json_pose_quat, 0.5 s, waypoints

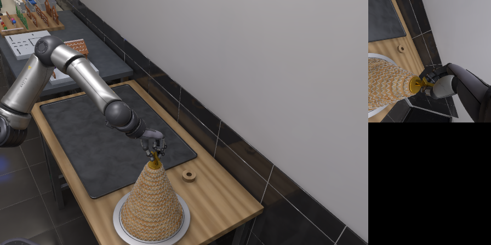R 208 -599 301, -18 -28 -94, 85 -53 0, 8, tips 12 30 105, 21 50 105, 5 51 105, -9 36 47. Base. Camera -511 -902 1022, 77 23 -60, 35 -93 9
{"arm": {"position": [0.208, -0.599, 0.301], "rotation": [0.082, 0.863, 0.476, -0.147], "gripper": 0.008, "thumb": [0.012, 0.030, 0.105], "index": [0.021, 0.050, 0.105], "middle": [0.005, 0.051, 0.105], "ring": [-0.009, 0.036, 0.047]}, "base": [0.000, 0.000, 0.000]}

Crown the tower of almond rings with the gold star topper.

{"arm": {"position": [0.210, -0.579, 0.346], "gripper": 0.034, "thumb": [0.012, 0.016, 0.105], "index": [0.020, 0.063, 0.105], "middle": [0.005, 0.063, 0.105], "ring": [-0.009, 0.034, 0.054]}}
